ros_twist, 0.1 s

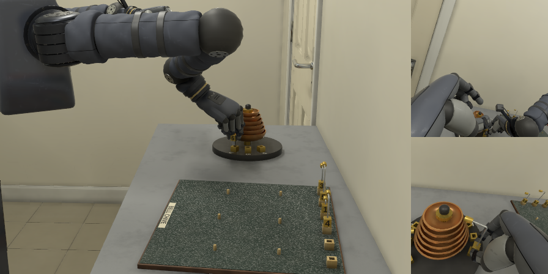R 499 -206 62, 33 14 -93, 51 -86 5, 2, tips 16 34 124, 16 58 126, 7 45 63, -10 43 56, -22 42 51. L 435 70 311, -14 -92 -36, -91 27 -33, 11, tips 15 -28 124, 15 -65 126, 6 -43 74, -10 -40 67, -21 -39 59. Base. Camera -248 -1460 491, 45 85 -29, 88 -47 0

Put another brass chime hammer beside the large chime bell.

right_twist: {linear: {x: 0.008, y: -0.004, z: -0.032}, angular: {x: 0.00, y: 0.00, z: 0.00}}
right_gripper: {position: 0.000}
right_thumb: {thumb_x: 0.000, thumb_y: 0.000, thumb_z: 0.000}
right_index: {index_x: 0.000, index_y: 0.000, index_z: 0.000}
right_middle: {middle_x: 0.000, middle_y: 0.000, middle_z: 0.000}
right_ring: {ring_x: 0.000, ring_y: 0.000, ring_z: 0.000}
right_little: {little_x: 0.000, little_y: 0.000, little_z: 0.000}
left_twist: {linear: {x: 0.000, y: 0.000, z: 0.000}, angular: {x: 0.00, y: 0.00, z: 0.00}}
left_gripper: {position: 0.012}
left_thumb: {thumb_x: 0.000, thumb_y: 0.000, thumb_z: 0.000}
left_index: {index_x: 0.000, index_y: 0.000, index_z: 0.000}
left_middle: {middle_x: 0.000, middle_y: 0.000, middle_z: 0.000}
left_ring: {ring_x: 0.000, ring_y: 0.000, ring_z: 0.000}
left_little: {little_x: 0.000, little_y: 0.000, little_z: 0.000}
cmd_vel: {linear: {x: 0.000, y: 0.000}, angular: {z: 0.00}}
